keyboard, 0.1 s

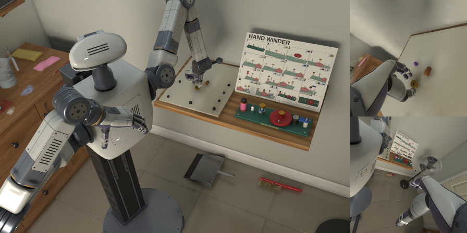R -220 728 679, -1 100 0, 83 0 56, 96, tips 15 -12 123, 21 106 124, 4 106 125, -13 107 122, -28 104 102. L 11 1141 1399, 0 100 0, 38 0 -92, 33, tips 15 -23 124, 24 -71 125, 6 -71 125, -10 -40 66, -21 -39 60. Base. Camera 1186, -6 70 71, 100 9 0

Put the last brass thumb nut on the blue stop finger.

L> f3 x1
